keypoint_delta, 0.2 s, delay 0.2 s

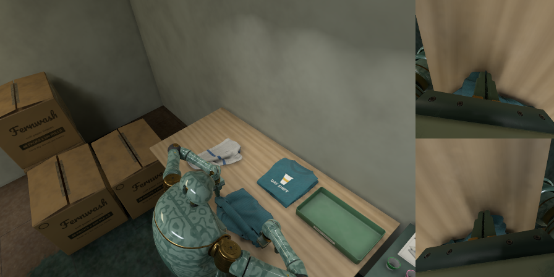R 111 1404 626, -15 99 6, -81 -9 -57, 2. L -138 1406 982, 0 99 -16, 82 9 57, 3. Base. Camera 1428, -10 67 74, 99 14 0

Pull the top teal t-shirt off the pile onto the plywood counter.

R501501501505501502497500497 L500500500504501503496501498 B500500500
